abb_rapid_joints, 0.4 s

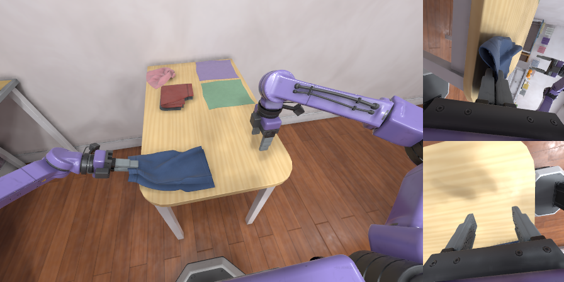R joints 109 58 75 106 -46 -107 -9, 489 -250 920, -1 0 -100, -100 -1 1, 66. L joints 88 68 69 95 144 60 -24, 508 203 843, 8 -88 -46, 5 -46 89, 7. Torso joints 672. Base. Head -10 50. Camera 126 -13 1383, 63 -11 -76, -18 -98 0
T_ROB_R: MoveAbsJ [108.7,57.6,74.5,106.4,-46.2,-106.9,-9.1], vmax, fine, tool0;
T_ROB_R: g_MoveTo 65.9;
T_ROB_L: MoveAbsJ [87.8,67.6,68.9,94.6,143.5,59.9,-24.3], vmax, fine, tool0;
T_ROB_L: g_MoveTo 6.6;
Set_torso [671.7];
Set_base [0.0,0.0,0.0];
Set_head [-10.1,49.9];

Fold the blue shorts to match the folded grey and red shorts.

T_ROB_L: MoveAbsJ [107.2,61.7,63.5,103.5,122.7,57.6,9.0], vmax, fine, tool0;
T_ROB_L: g_MoveTo 4.9;
